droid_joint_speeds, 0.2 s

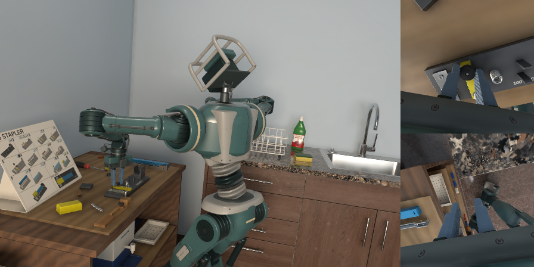R joints 125 72 -119 125 -79 88 -70, 356 -299 182, 0 0 -100, -86 -50 0, 25. L joints 102 68 -120 125 -98 72 -124, 352 283 53, 0 0 -100, -1 -100 0, 25. Torso joints 386. Base. Camera -863 1128 577, 65 -73 -19, -73 -68 9

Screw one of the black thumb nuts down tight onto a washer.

[0.00, 0.00, 0.00, 0.00, 0.00, 0.00, 0.00, 0.77, -0.01, 0.00, 0.01, 0.00, 0.00, 0.00, 0.14, 0.81, 0.000, 0.000, 0.000, 0.00]
